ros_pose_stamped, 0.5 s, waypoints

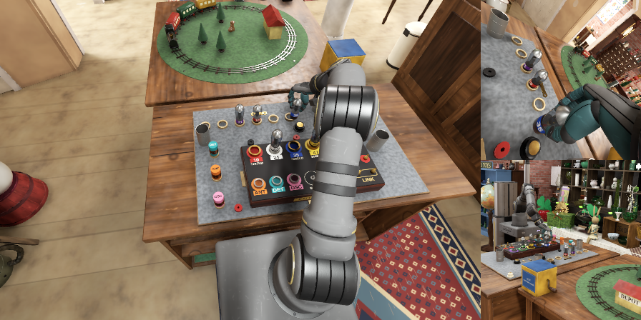R 596 -142 142, 1 0 -100, 87 49 1, 28, tips 12 18 104, 17 58 106, 3 58 105. Base. Head -9 56. Camera 10 148 725, 55 -8 -83, -15 -99 0
pose: {position: {x: 0.5955, y: -0.1416, z: 0.1418}, orientation: {x: 0.503, y: 0.864, z: 0.003, w: 0.004}}
gripper: {position: 0.0277}
thumb: {thumb_x: 0.0123, thumb_y: 0.0179, thumb_z: 0.1044}
index: {index_x: 0.0174, index_y: 0.0581, index_z: 0.1055}
middle: {middle_x: 0.0031, middle_y: 0.0585, middle_z: 0.1051}
base: {forward: 0.0000, left: 0.0000, turn_left: 0.000}
head: {pan: -0.150, tilt: 0.980}

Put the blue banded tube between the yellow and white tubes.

pose: {position: {x: 0.4787, y: -0.1117, z: 0.1458}, orientation: {x: 0.503, y: 0.864, z: -0.001, w: 0.000}}
gripper: {position: 0.0132}
thumb: {thumb_x: 0.0133, thumb_y: 0.0309, thumb_z: 0.1014}
index: {index_x: 0.0174, index_y: 0.0481, index_z: 0.1035}
middle: {middle_x: 0.0032, middle_y: 0.0547, middle_z: 0.1043}
base: {forward: 0.0001, left: 0.0002, turn_left: 0.000}
